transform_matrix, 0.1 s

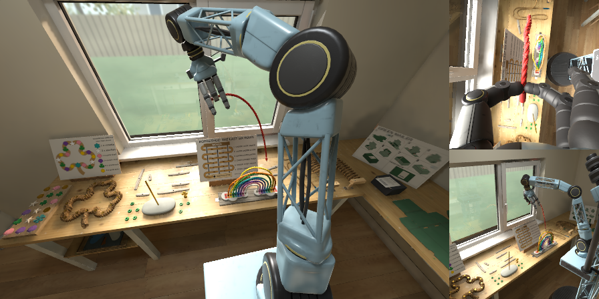R 689 100 645, 3 -37 -93, -100 -1 -3, 0, tips 0 -13 157, 30 95 176, 0 10 161, -30 94 176. Base. Camera 24 188 905, 75 -14 -65, -19 -98 0
matrix: -0.007 -0.999 0.031 0.689 -0.928 -0.005 -0.372 0.100 0.372 -0.032 -0.928 0.645; gripper: 0.000; thumb: 0.000 -0.013 0.157; index: 0.030 0.095 0.176; middle: 0.000 0.010 0.161; ring: -0.030 0.094 0.176
base: 0.000 0.000 0.000

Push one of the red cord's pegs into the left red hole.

matrix: -0.007 -0.999 0.031 0.689 -0.928 -0.005 -0.373 0.100 0.373 -0.032 -0.927 0.644; thumb: 0.000 0.002 0.147; index: 0.030 0.094 0.177; middle: 0.000 -0.016 0.142; ring: -0.030 0.095 0.176
